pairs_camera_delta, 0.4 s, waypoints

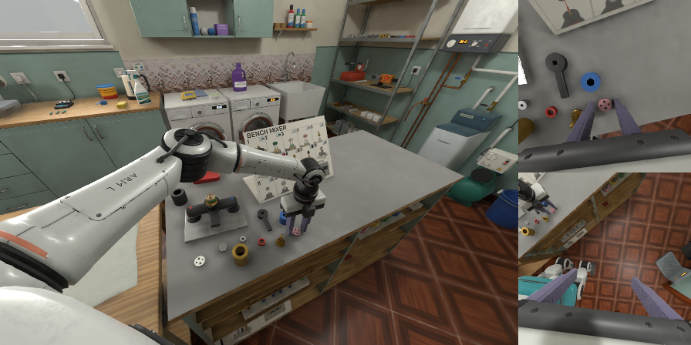R 391 105 71, 0 79 62, 92 23 -30, 128. L 133 203 614, 0 79 61, 95 -19 24, 45. Base. Head 22 38. Camera 557, 0 -79 -62

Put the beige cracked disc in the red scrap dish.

R: position x=+0 y=+0 z=+0 | L: position x=-63 y=-70 z=-33 | base forward=+0 left=+0 turn_left=+0.0 | head pan=-0.1 tilt=+0.0
